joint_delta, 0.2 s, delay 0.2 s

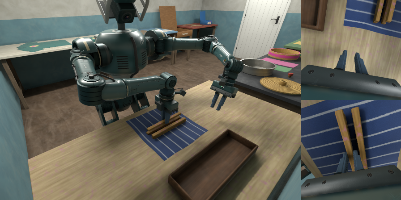R joints 87 16 -97 102 -94 83 -3, 388 2 38, -1 1 -100, 100 -1 -1, 16. L joints 92 55 -98 91 -72 73 -59, 497 242 74, -1 -34 -94, -100 2 0, 23. Torso joints 366. Base. Camera 832 -419 525, -68 51 -52, 60 80 -1

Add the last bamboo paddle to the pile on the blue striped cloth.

R489499491495487490499484
